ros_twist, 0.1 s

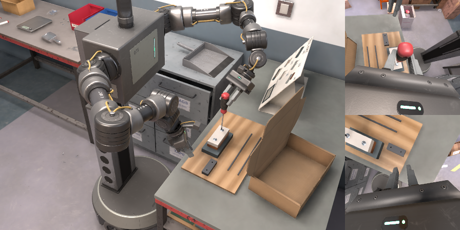R 462 -224 148, 37 22 -90, 53 -85 1, 22. L 505 26 242, -33 -65 -69, -89 45 0, 32. Base. Camera 813 -1037 1114, -35 66 -66, 88 47 0

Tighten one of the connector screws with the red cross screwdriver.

right_twist: {linear: {x: 0.000, y: 0.000, z: 0.000}, angular: {x: 0.00, y: 0.00, z: 0.00}}
right_gripper: {position: 0.022}
left_twist: {linear: {x: 0.005, y: -0.003, z: 0.000}, angular: {x: 0.01, y: 0.02, z: -0.65}}
left_gripper: {position: 0.020}
cmd_vel: {linear: {x: 0.000, y: 0.000}, angular: {z: 0.00}}
